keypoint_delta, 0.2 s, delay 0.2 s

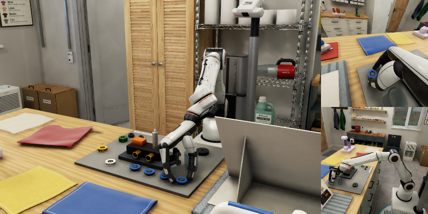R 57 543 988, 12 90 -41, -96 0 -27, 20, tips 22 37 176, 21 94 178, 9 62 96, -14 58 86, -30 57 77. Base. Camera 578, -1 29 96, 100 2 0

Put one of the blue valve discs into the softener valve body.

R492453515486500496515500505t500503499i500497499m500500500r500500500l501500500
